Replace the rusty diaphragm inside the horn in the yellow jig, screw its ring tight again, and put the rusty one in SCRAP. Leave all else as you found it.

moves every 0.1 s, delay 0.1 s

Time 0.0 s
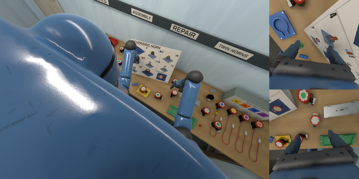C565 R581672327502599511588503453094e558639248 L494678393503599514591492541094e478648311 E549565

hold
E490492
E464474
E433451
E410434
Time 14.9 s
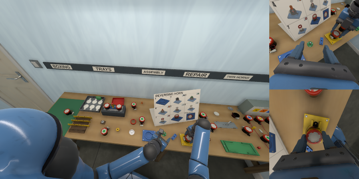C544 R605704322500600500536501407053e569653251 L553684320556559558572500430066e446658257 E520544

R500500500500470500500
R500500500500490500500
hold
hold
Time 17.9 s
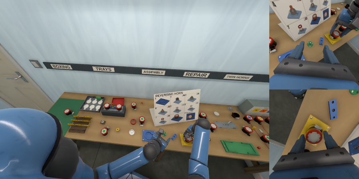C544 R605704322500600500450500587063e569653251 L553684320556559558572500430066e446658257 E520544

R500499500500552500500
R499499500500552500500
R499500500500552500500
R500500500500552500500
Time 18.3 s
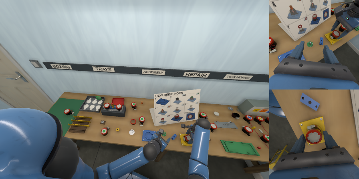C544 R605704322500600500528500596063e569653251 L553684320556559558572500430066e446658257 E520544

R500500500500548500500
R500500500500530500500
hold
hold
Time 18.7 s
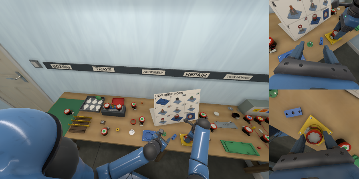C544 R605704322500600500575501566063e569653251 L553684320556559558572500430066e446658257 E520544

R500499500500500500481
hold
hold
hold
R500500499500496500500
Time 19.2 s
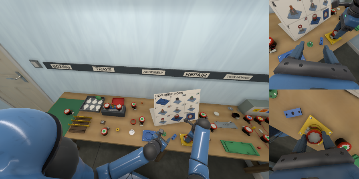C544 R605704322499600500575501566052e569653252 L553684320556559558572500430066e446658257 E520544

R500500499500477500500
R500500500501458500500
R500500500500450500500
R500500500500448500500
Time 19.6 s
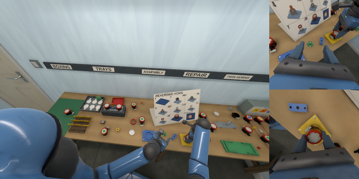C544 R605704322500600500549500587052e569653251 L553684320556559558572500430066e446659257 E520544

R500500500500448500500
R500500500500448500500
R500500501500447500500
R500500501500448500500
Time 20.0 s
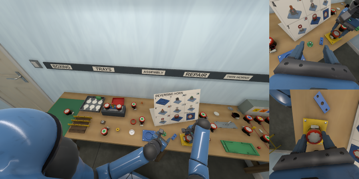C544 R605704322500600500471500596052e569653251 L553684320556559558572500430066e446658257 E520544

R500500500500448500500
R500500500500447501500
R500500500500448501500
R500500500500448500500
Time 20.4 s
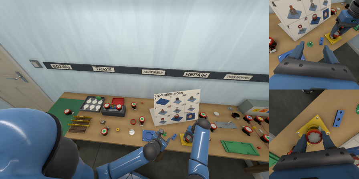C544 R605704322500600500411500545052e569653251 L553684320556559558572500430066e446658257 E520544

R500500500500448500500
R499500500500448500500
R499500500500448500500
R500500500500448500500
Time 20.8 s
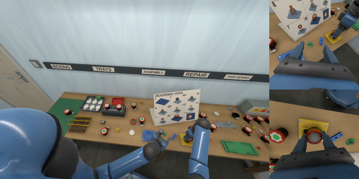C544 R605704322500600500405500468052e569653251 L553684320556559558572500430066e446658257 E520544

R500500500500448500500
R500500500500447500500
R500500500500447500500
R500500500500452500500
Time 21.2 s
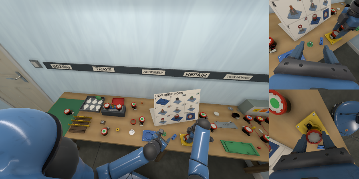C544 R605704322500600500458500409052e569653251 L553684320556559558572500430066e446658257 E520544

R500500500500470500500
hold
hold
hold
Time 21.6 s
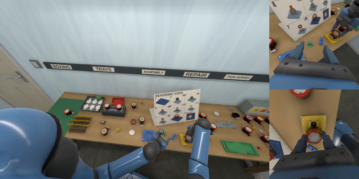C544 R605704322500600501503501400052e569653251 L553684320556559558572500430066e446658257 E520544

R500500500500478500500
R500500500500455500500
R500500500500448500500
R500500500500452500500
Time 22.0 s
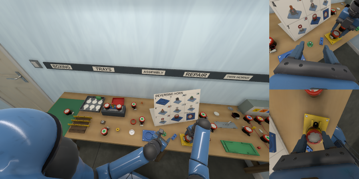C544 R605704322500600500536501407052e569653251 L553684320556559558572500430066e446658257 E520544

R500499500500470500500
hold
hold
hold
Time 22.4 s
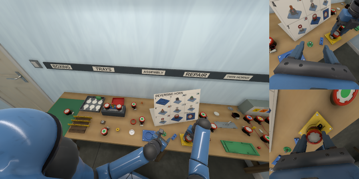C544 R605704322499600500574501433052e569653251 L553684320556559558572500430066e446658257 E520544

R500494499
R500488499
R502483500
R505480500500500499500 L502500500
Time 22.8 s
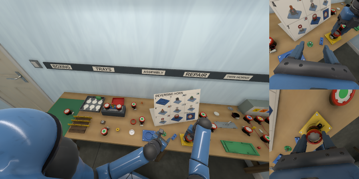C544 R605701322499600501574501433052e569653251 L553684320556559558572500430066e446658257 E520544

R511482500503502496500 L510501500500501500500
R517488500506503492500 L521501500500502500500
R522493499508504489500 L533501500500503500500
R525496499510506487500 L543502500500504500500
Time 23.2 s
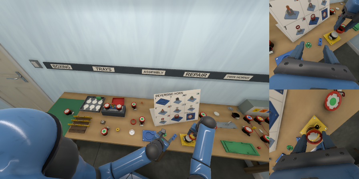C544 R610694322506600505573499431052e570653251 L558684320557559557571500429066e450659258 E520544

R527497500511506486500 L548503500500505500500
R528497500511506486500 L549503500500505500500
R528496499511506486500 L548503500500506500500
R528496499511505486500 L548504500500506500500
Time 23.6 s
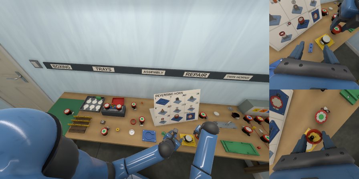C544 R621692322527594519566497425052e566656244 L578685320561559553566500425066e466658264 E520544

R528496499511505486500 L545509500500504500500
R528496499511506486500 L540513500500503500500
R528495499511506486500 L529514499
R528495498510506486500 L517513499
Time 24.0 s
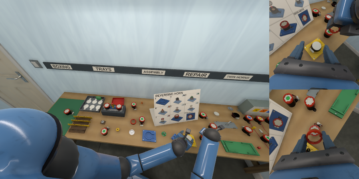C544 R634690322548582531558497419052e564657237 L598689320564559549561501421066e484653269 E520544

R527495498510506486500 L507509500
R524495498510505487500
R519495498508504490500
R513497498505503493500
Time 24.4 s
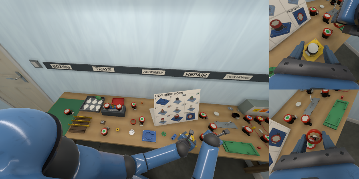C544 R646688321566565538550499414052e562658234 L603693320564559549560501420066e488651270 E520544

R507499499
R502500500501500499500
hold
hold
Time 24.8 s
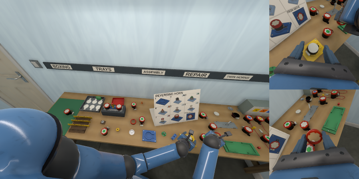C544 R650687321571558539548500412052e562658233 L603693320564559549560501420066e488651270 E520544

hold
hold
hold
R499500500
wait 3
L505504503500500499492
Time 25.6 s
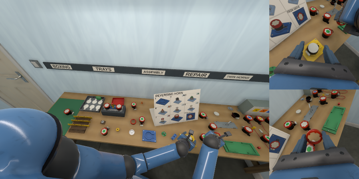C544 R650688321571558539548500412052e562658233 L603693320564559549560501420066e488651270 E520544

L510509507
L511510507
L508511505499500500500
L504511502
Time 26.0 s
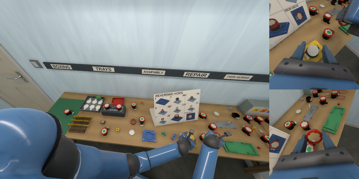C544 R650688321571558539548500412052e561658233 L606697323565558549560500420058e492649271 E520544

L501510500
hold
L500501500
L500500500
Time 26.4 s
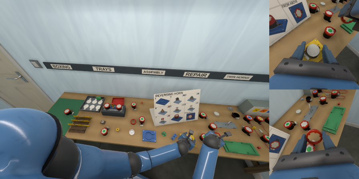C544 R650688321571558539548500412052e562658233 L607700323565559549560500420058e495648272 E520544

L500500500500500500483
hold
hold
hold
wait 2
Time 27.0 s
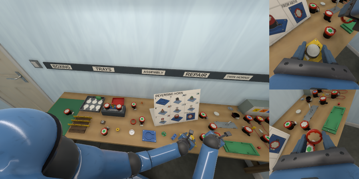C544 R650688321571558539548500412052e562658233 L607701323565559549560500420047e495648272 E520544

hold
hold
L500496500
L500489500
L499483500
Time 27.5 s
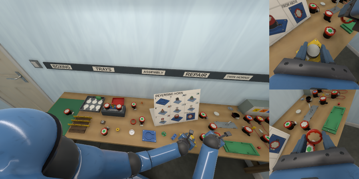C544 R650688321571558539548500412052e562658233 L607700323565559549560500420045e494648272 E520544

L499480500
L500484500
L500492500
hold
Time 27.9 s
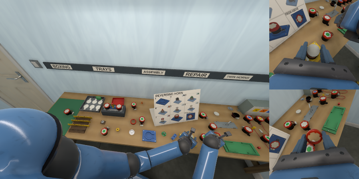C544 R650688321571558539548500412052e562658233 L607693323565559549560500420045e493649272 E520544

hold
L490500498
L478500496500499500500
L465500495500498500500
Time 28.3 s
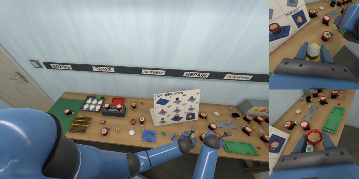C544 R650688321571558539548500412052e561658233 L605692323565559549560500420045e491650271 E520544

L456500493501498500500
L452501492501498500500
L453503493500497500500
L458509494500497500500
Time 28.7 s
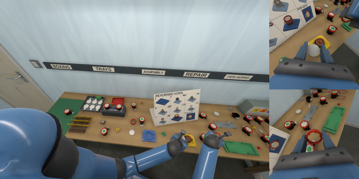C544 R650688321571558539548500412052e562658233 L587692320563559551562500422045e474656266 E520544

L465516495
L476524496500499500500
L487529498
L495527499
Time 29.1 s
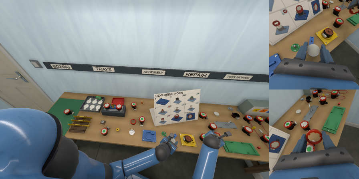C544 R650688321571558539548500412052e562658233 L572699317562559552565500424045e460659262 E520544

L498522499
L500515499
L500510500
hold
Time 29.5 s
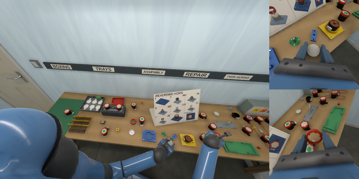C544 R650688321571558539548500412052e561658233 L570709317562559552565500424045e460659262 E520544

L500501500
hold
hold
L500499500500500500512
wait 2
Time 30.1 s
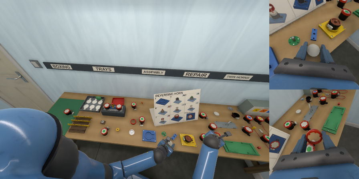C544 R650688321571558539548500412052e562658233 L570710317562559552565500424045e460659262 E520544

hold
hold
hold
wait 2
L500494500
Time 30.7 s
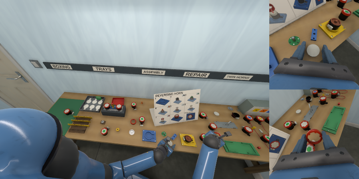C544 R650688321571558539548500412052e562658233 L570710317562559552565500424057e460659262 E520544

L500487500
L500481500
L503476500
L513472500
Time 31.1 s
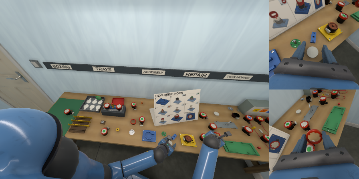C544 R650688321571558539548500412052e562658233 L571704317562559552565500424057e459659262 E520544

L525471501500501500483
L536480502500502500500
L542492502500503500500
L543498502500503500500
